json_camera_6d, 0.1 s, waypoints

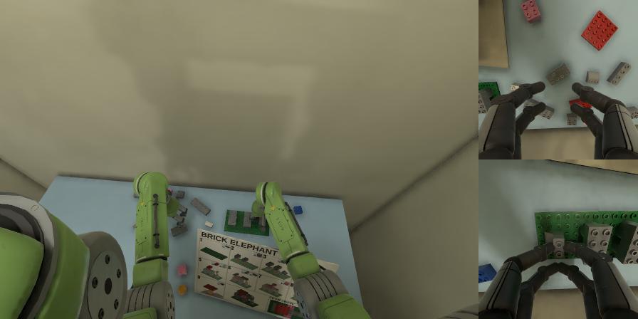R 94 240 916, -1 51 86, -99 -9 4, 9, tips 18 -11 146, 18 14 146, -18 4 145, -18 -5 145. L -253 222 832, 0 58 81, -98 -14 11, 39, tips 18 28 147, 18 -28 146, -18 -27 147, -18 28 146. Base. Camera 933, 0 -58 -81
{"right": {"position": [0.094, 0.240, 0.916], "rotation": [-0.100, 0.857, -0.506, -0.995, -0.089, 0.045], "gripper": 0.009, "thumb": [0.018, -0.011, 0.146], "index": [0.018, 0.014, 0.146], "middle": [-0.018, 0.004, 0.145], "ring": [-0.018, -0.005, 0.145]}, "left": {"position": [-0.253, 0.222, 0.832], "rotation": [-0.180, 0.799, -0.574, -0.984, -0.144, 0.108], "gripper": 0.039, "thumb": [0.018, 0.028, 0.147], "index": [0.018, -0.028, 0.146], "middle": [-0.018, -0.027, 0.147], "ring": [-0.018, 0.028, 0.146]}, "base": [0.000, 0.000, 0.000]}

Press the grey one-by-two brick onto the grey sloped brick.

{"right": {"position": [0.095, 0.246, 0.920], "rotation": [-0.107, 0.858, -0.502, -0.994, -0.088, 0.061], "gripper": 0.000, "thumb": [0.018, 0.016, 0.131], "index": [0.018, -0.025, 0.123], "middle": [-0.018, -0.028, 0.121], "ring": [-0.018, 0.028, 0.122]}, "left": {"position": [-0.253, 0.222, 0.832], "rotation": [-0.189, 0.797, -0.573, -0.982, -0.154, 0.109], "gripper": 0.039, "thumb": [0.018, 0.028, 0.147], "index": [0.018, -0.027, 0.146], "middle": [-0.018, -0.027, 0.146], "ring": [-0.018, 0.028, 0.146]}, "base": [0.000, 0.000, 0.000]}
